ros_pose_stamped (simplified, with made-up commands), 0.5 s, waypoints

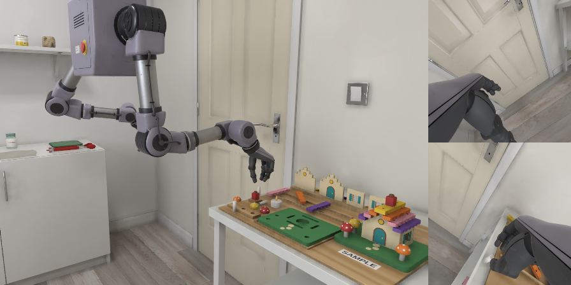R 471 -276 870, 0 0 -100, 100 -1 0, 24, tips 15 27 124, 22 66 125, 5 66 125, -11 40 67, -27 38 59. L 329 387 892, 0 1 -100, -100 0 0, 96, tips 15 12 123, 26 -105 124, 5 -106 125, -16 -106 122, -40 -102 103. Base. Camera -386 -1149 1237, 58 79 -18, 81 -59 1
right_pose: {position: {x: 0.4705, y: -0.2758, z: 0.8700}, orientation: {x: -0.709, y: -0.705, z: -0.001, w: 0.001}}
right_gripper: {position: 0.0245}
right_thumb: {thumb_x: 0.0150, thumb_y: 0.0268, thumb_z: 0.1242}
right_index: {index_x: 0.0222, index_y: 0.0662, index_z: 0.1254}
right_middle: {middle_x: 0.0050, middle_y: 0.0664, middle_z: 0.1254}
right_ring: {ring_x: -0.0113, ring_y: 0.0401, ring_z: 0.0666}
right_little: {little_x: -0.0271, little_y: 0.0379, little_z: 0.0593}
left_pose: {position: {x: 0.3289, y: 0.3866, z: 0.8917}, orientation: {x: -0.707, y: 0.707, z: 0.003, w: 0.002}}
left_gripper: {position: 0.0960}
left_thumb: {thumb_x: 0.0150, thumb_y: 0.0120, thumb_z: 0.1231}
left_index: {index_x: 0.0259, index_y: -0.1054, index_z: 0.1244}
left_middle: {middle_x: 0.0050, middle_y: -0.1062, middle_z: 0.1253}
left_ring: {ring_x: -0.0161, ring_y: -0.1063, ring_z: 0.1217}
left_little: {little_x: -0.0397, little_y: -0.1020, little_z: 0.1032}
base: {forward: 0.0000, left: 0.0000, turn_left: 0.000}

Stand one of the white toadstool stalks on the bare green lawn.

right_pose: {position: {x: 0.4700, y: -0.2767, z: 0.8366}, orientation: {x: -0.709, y: -0.705, z: -0.001, w: 0.001}}
right_gripper: {position: 0.0243}
right_thumb: {thumb_x: 0.0143, thumb_y: 0.0267, thumb_z: 0.1242}
right_index: {index_x: 0.0222, index_y: 0.0665, index_z: 0.1257}
right_middle: {middle_x: 0.0050, middle_y: 0.0667, middle_z: 0.1254}
right_ring: {ring_x: -0.0113, ring_y: 0.0397, ring_z: 0.0663}
right_little: {little_x: -0.0268, little_y: 0.0380, little_z: 0.0592}
left_pose: {position: {x: 0.3287, y: 0.3866, z: 0.8916}, orientation: {x: -0.707, y: 0.707, z: 0.003, w: 0.002}}
base: {forward: 0.0000, left: 0.0001, turn_left: 0.000}
